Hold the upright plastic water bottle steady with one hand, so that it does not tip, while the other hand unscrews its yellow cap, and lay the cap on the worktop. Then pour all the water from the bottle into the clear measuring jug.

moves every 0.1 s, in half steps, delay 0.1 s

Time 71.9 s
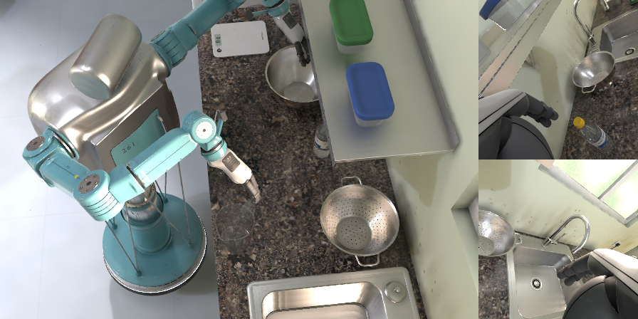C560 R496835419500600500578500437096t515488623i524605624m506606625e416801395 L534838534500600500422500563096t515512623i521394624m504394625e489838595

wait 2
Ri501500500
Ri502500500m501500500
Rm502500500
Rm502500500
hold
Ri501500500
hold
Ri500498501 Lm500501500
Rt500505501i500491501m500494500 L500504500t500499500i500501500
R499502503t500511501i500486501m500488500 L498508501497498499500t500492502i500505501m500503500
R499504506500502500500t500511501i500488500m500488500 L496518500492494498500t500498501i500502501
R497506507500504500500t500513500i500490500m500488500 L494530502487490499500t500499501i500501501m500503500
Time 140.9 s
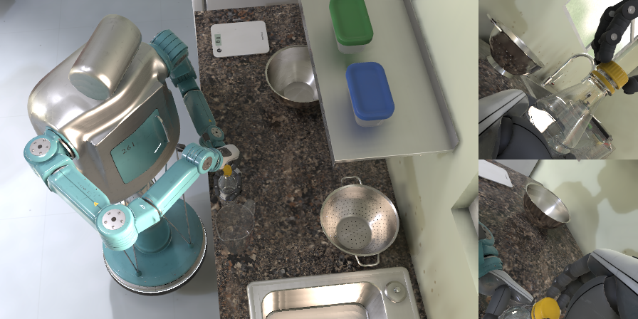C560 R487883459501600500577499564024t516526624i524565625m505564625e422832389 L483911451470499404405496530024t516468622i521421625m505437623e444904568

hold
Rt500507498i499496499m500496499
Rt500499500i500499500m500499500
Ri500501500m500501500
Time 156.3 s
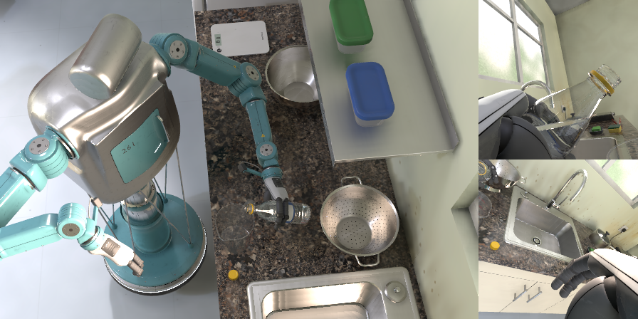C560 R421870379500600500588500452056t515511624i524582625m506582625e328833377 L521902423484556419448565555024t516468622i521421625m504437622e500884544

L507498503505500471500
L507496503504502473500
L506494501505500475500
L506494501506500480500t501483496i500508499m500503500
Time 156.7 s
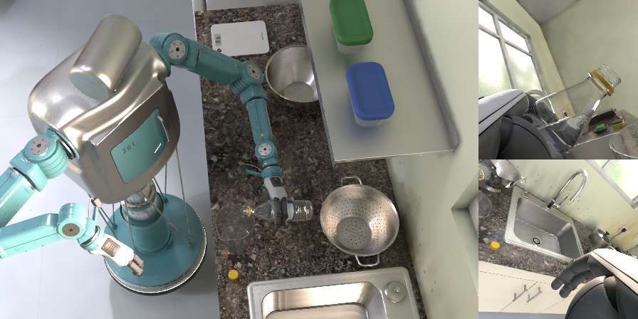C560 R421870379500600500588500452056t515511624i524582625m506582625e328833377 L522902423495561421461572558024t516468622i521421625m504437622e501883545

L504496502504500483500
L504496502503500486500
L501496502504500488500t501482495m500505499
L503494501502500489500
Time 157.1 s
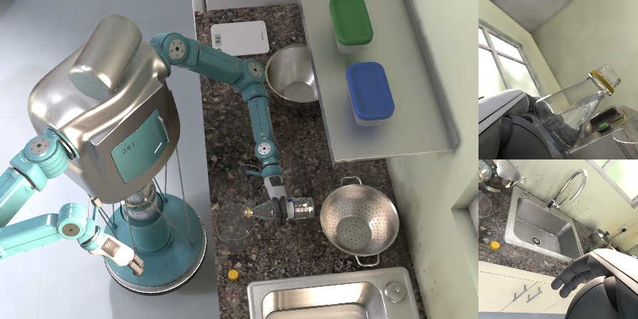C560 R421870379500600500588500452056t515511624i524582625m506582625e328833377 L523901423503563423470575560023t516468622i521423624m504437623e503881545

L503494501502500489500
L501496502503500491500
L501494502502500492500
L501496502502500492500
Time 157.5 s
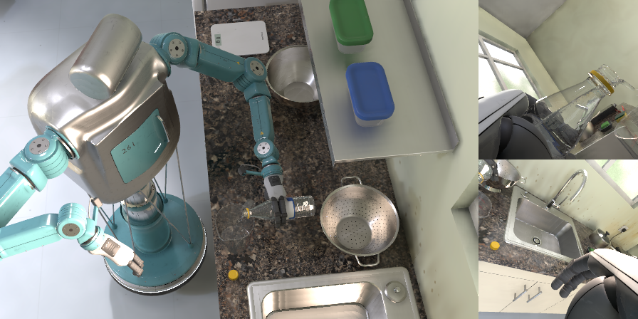C560 R421870379500600500588500452056t515511624i524582625m506582625e328833377 L524900423508564424476575561023t517468622i521423624m504437623e504879545

L500498500502500492500
L503496501503500493500
L501496502503500493500
L501494502502500492500
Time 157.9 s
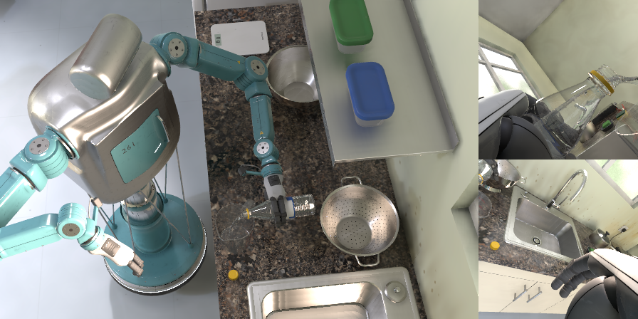C560 R421870379500600500588500452056t515511624i524582625m506582625e328833377 L524900423511564424480576562023t517468622i521423624m504437623e505877545

L500494500502500492500
L500496500502500492500
L501496502
L501496502501500494500
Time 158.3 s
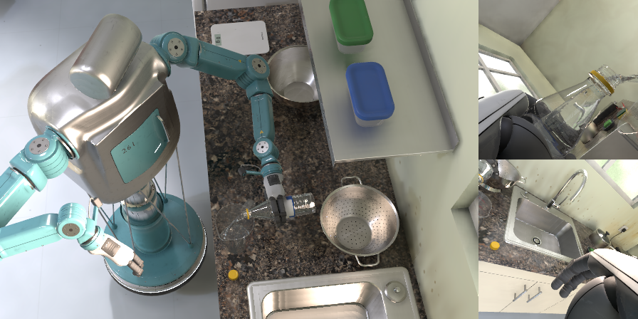C560 R421870379500600500588500452056t515511624i524582625m506582625e328833377 L525899423515564425484576562023t517468622i521423624m504437623e506876545

L501494502502500492500
L500496500502500492500
L500496500503500493500
L498496501503500493500
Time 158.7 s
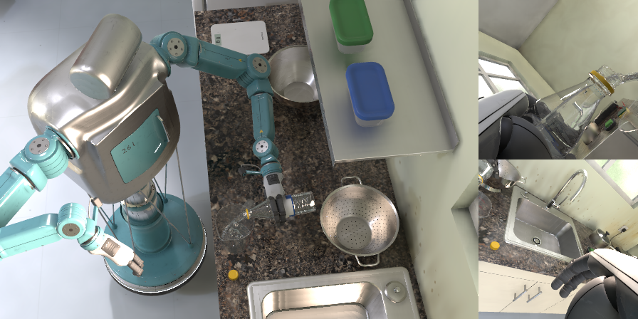C560 R421870379500600500588500452056t515511624i524582625m506582625e328833377 L525898424518564425487577563023t516468622i521423624m504437623e507875545

L501494502502500492500
L498496501502502492500
L500494500
L500494500501500494500
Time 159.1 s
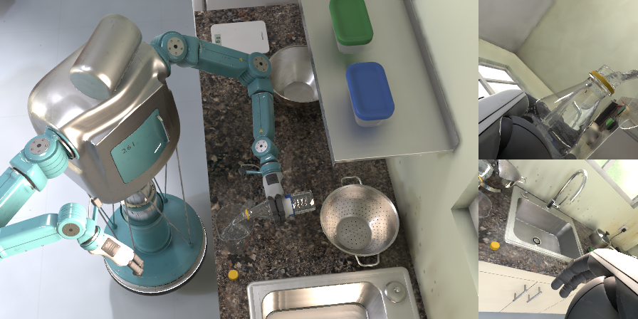C560 R421870379500600500588500452056t515511624i524582625m506582625e328833377 L525898424521564426492576564023t516468622i521423624m504437623e508873545

L500494500502500492500
L500494500502500492500
L498496501503500493500
L498494501503500493500
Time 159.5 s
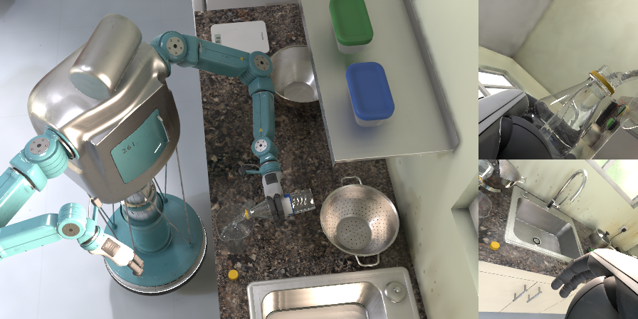C560 R421870379500600500588500452056t515511624i524582625m506582625e328833377 L525896424524564427496576565023t516468622i521423624m504437623e509872545

L500494500502500492500
L498494501502500492500
L497494499502500492500
L497494499500500493500
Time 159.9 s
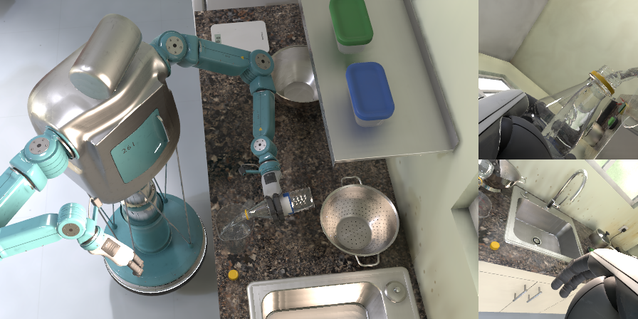C560 R421870379500600500588500452056t515511624i524582625m506582625e328833377 L525895424528563428500575566023t516468622i521423624m504437623e510869545

L497494499501500494500
L497494499503500493500
L498492501502500492500
L497494499502500492500
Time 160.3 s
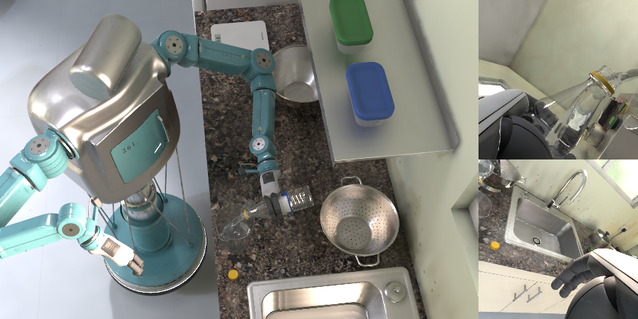C560 R421870379500600500588500452056t515511624i524582625m506582625e328833377 L525894424531562428504575566023t516468622i521423624m504437623e511867545

L497494499502500492500
L497494499502500492500
L497494499503500491500
L497490499502500489500
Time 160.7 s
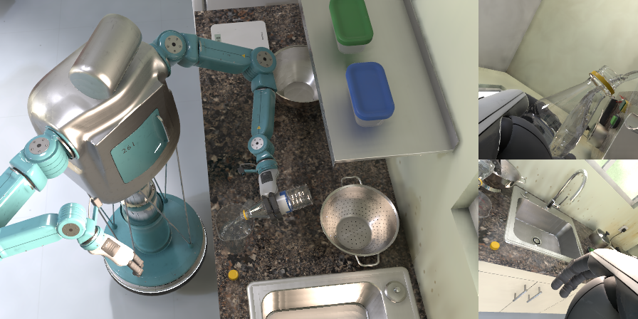C560 R421870379500600500588500452056t515511624i524582625m506582625e328833377 L524893423535561429508573567022t516468622i521423624m504437623e512866545

L496490500502500489500
L496490500502500489500
L497490499501500487500
L493490497503500486500
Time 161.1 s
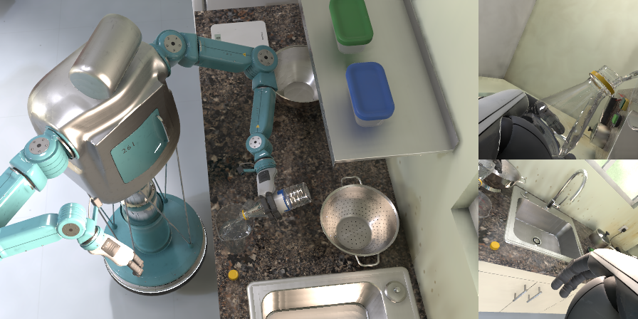C560 R421870379500600500588500452056t515511624i524582625m506582625e328833377 L524891423540559430514571569022t516468622i521423624m504437623e513863544

L492486498502500484500
L490484499504500483500e509476492
L490484499504500481500
L492486498504500481500
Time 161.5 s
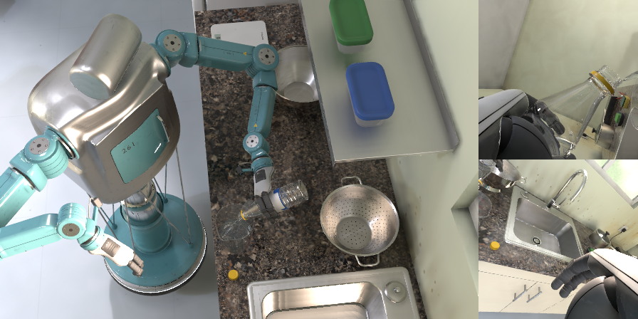C560 R421870379500600500588500452056t515511624i524582625m506582625e328833377 L522888423546556431522568570022t516468622i521423624m504437623e514860543

L492488498502500484500
L493492497502500489500
L496494498
L497498499501500497500
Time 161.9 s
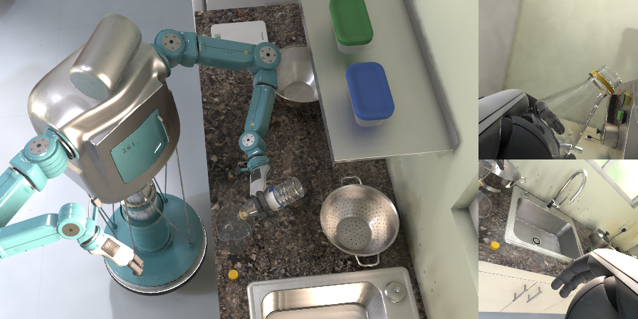C560 R421870379500600500588500452056t515511624i524582625m506582625e328833377 L521885423553552432530564571022t516468622i521423624m504437623e515857542

hold
hold
hold
hold
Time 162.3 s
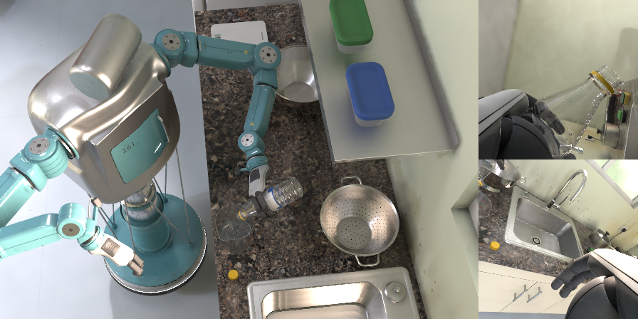C560 R421870379500600500588500452056t515511624i524582625m506582625e328833377 L521885423553551432530563572022t516468622i521423624m504437623e515857542

hold
hold
hold
hold
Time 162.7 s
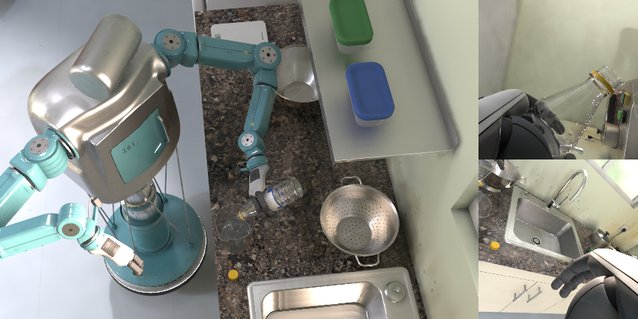C560 R421870379500600500588500452056t515511624i524582625m506582625e328833377 L521885423553551432530563572022t516468622i521423624m504437623e515857542

hold
hold
hold
hold
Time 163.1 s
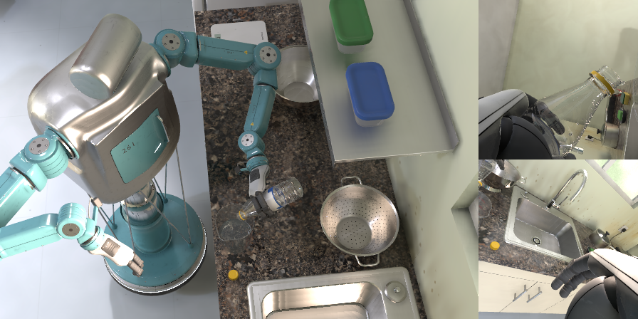C560 R421870379500600500588500452056t515511624i524582625m506582625e328833377 L521885423553551432530563572022t516468622i521423624m504437623e515857542

hold
hold
hold
Le498510504
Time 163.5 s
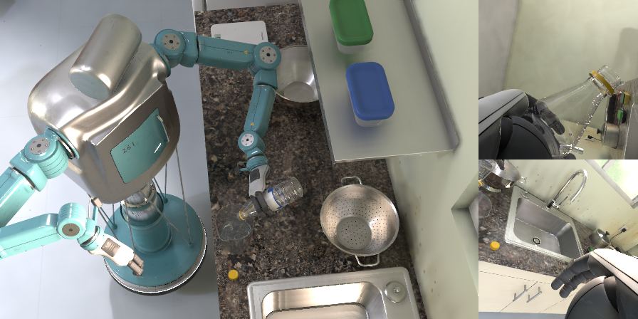C560 R421870379500600500588500452056t515511624i524582625m506582625e328833377 L521885423553551432530563572022t516468622i521423624m504437623e515857542

Le489530509
L500500500e481546512
Le479550511
Le479548509
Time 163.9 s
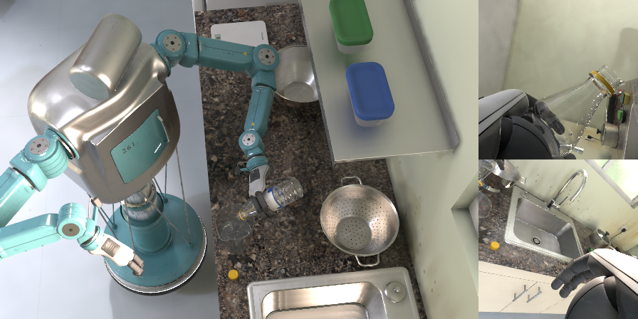C560 R421870379500600500588500452056t515511624i524582625m506582625e328833377 L521885423553551433530563572022t516468622i521423624m504437623e513862543

Le478546507
Le477544505
Le476540503
Le477538501
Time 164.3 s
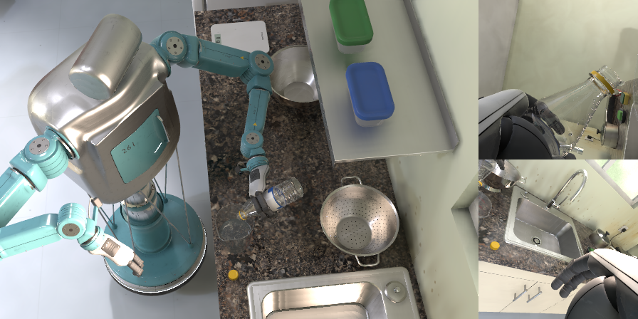C560 R421870379500600500588500452056t515511624i524582625m506582625e328833377 L521885423553551432530563572022t516468622i521423624m504437623e509872545

Le476538499
Le476538499
Le475536497
Le473534496
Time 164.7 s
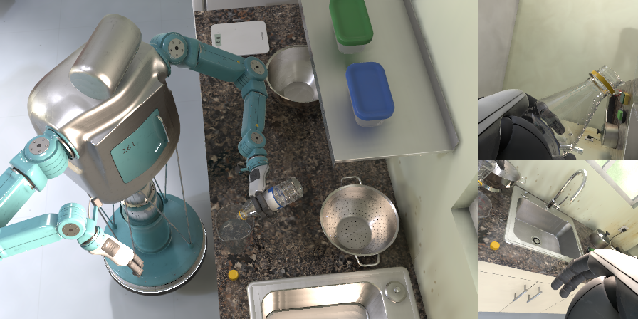C560 R421870379500600500588500452056t515511624i524582625m506582625e328833377 L521885423553551432530563572022t516468622i521423624m504437623e504879545

Le472532494
L501502502500500500500e477528494
L504504502499500506500e486518497
L507510500498500511500
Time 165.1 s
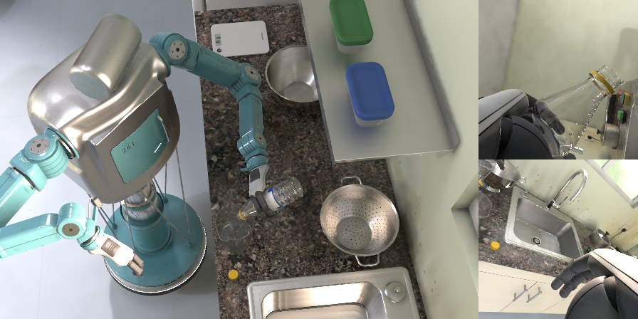C560 R421870379500600500588500452056t515511624i524582625m506582625e328833377 L521885423553551432530563571022t516468622i521423624m504437623e499886544

L510516501496500519500
L514522503494500528500
L515526505494500535500
L517530504493500538500
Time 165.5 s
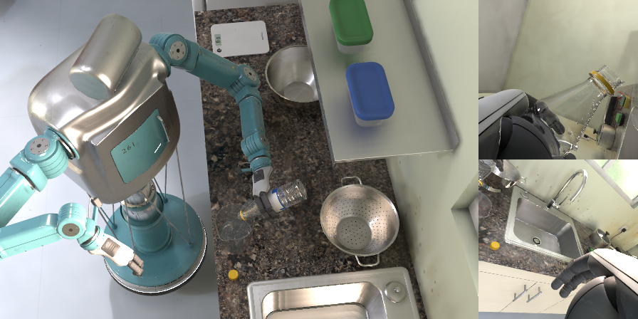C560 R421870379500600500588500452056t515511624i524582625m506582625e328833377 L522888423545556431521569569022t516468622i521423624m504437623e498887544

L513530501493500538500
L510528501493500538500
L506528501493500538500
L503526501493500538500
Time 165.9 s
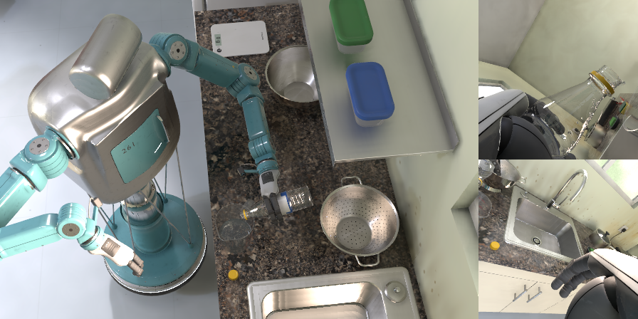C560 R421870379500600500588500452056t515511624i524582625m506582625e328833377 L524895423529563428501575566022t516468622i521423624m504437623e498886545

L503524501493500540500
L500520500493500540500
L496518500493500538500
L494512499493500538500
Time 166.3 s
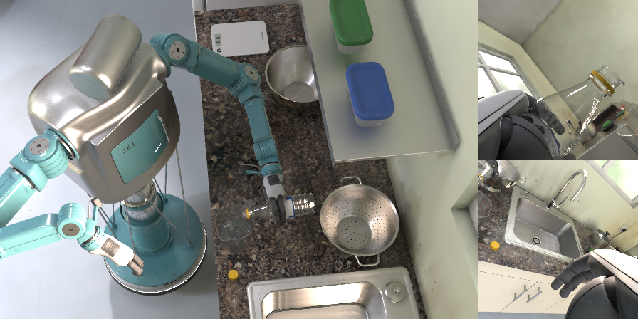C560 R421870379500600500588500452056t515511624i524582625m506582625e328833377 L524900423510564424479576562022t516468622i521423624m504437623e499886545

L492510498493500538500
L492506498493500538500
L492504498492500539500
L496502500492500539500
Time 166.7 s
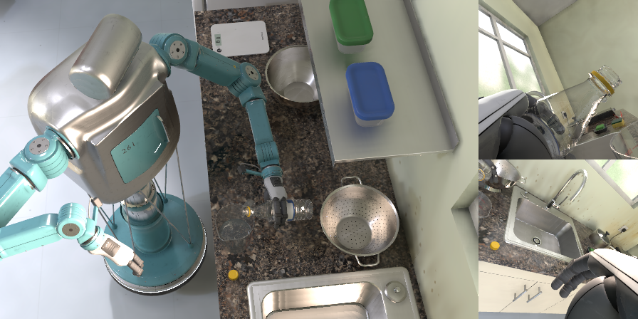C560 R421870379500600500588500452056t515511624i524582625m506582625e328833377 L522902423493561421459570558022t516468622i521423624m504437623e499885544

L498506501494500539500
L502506499493500538500
L504506500493500538500
L506506501492500539500
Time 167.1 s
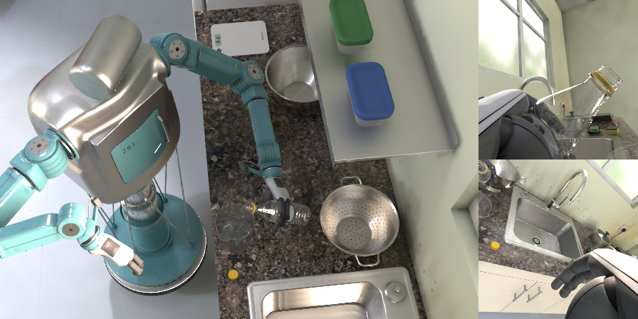C560 R421870379500600500588500452056t515511624i524582625m506582625e328833377 L521902423477552418440559554022t516468622i521423624m504437623e502882544

L508508502492500539500
L509508503493500538500
L513506506493498538500
L515506512493494533500
